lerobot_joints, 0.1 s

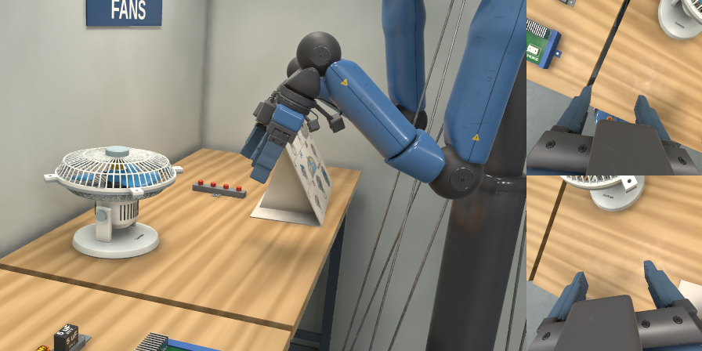R joints -6 -21 138 4 -86 6, 394 -165 1061, 50 13 -86, 5 -99 -12, 86. L joints -14 0 132 0 -110 0, 446 122 1108, 36 -9 -93, -24 -97 0, 66. Torso joints 830. Base. Camera 691 1083 1376, -24 -93 -27, -97 23 8
{"right_j1.pos": -6.2, "right_j2.pos": -20.8, "right_j3.pos": 137.7, "right_j4.pos": 4.2, "right_j5.pos": -86.5, "right_j6.pos": 6.3, "right_grip.pos": 91, "left_j1.pos": -14.5, "left_j2.pos": -0.3, "left_j3.pos": 132.1, "left_j4.pos": -0.2, "left_j5.pos": -110.2, "left_j6.pos": 0.2, "left_grip.pos": 71, "t1.pos": 830.2, "forward.pos": 0.0, "left.pos": 0.0, "turn_left.pos": 0.0}

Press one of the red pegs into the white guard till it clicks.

{"right_j1.pos": -1.3, "right_j2.pos": -7.6, "right_j3.pos": 129.6, "right_j4.pos": 5.8, "right_j5.pos": -96.4, "right_j6.pos": 17.6, "right_grip.pos": 57, "left_j1.pos": -14.6, "left_j2.pos": -0.3, "left_j3.pos": 132.1, "left_j4.pos": -0.3, "left_j5.pos": -110.2, "left_j6.pos": 0.3, "left_grip.pos": 71, "t1.pos": 830.2, "forward.pos": 0.2, "left.pos": 0.0, "turn_left.pos": 0.0}
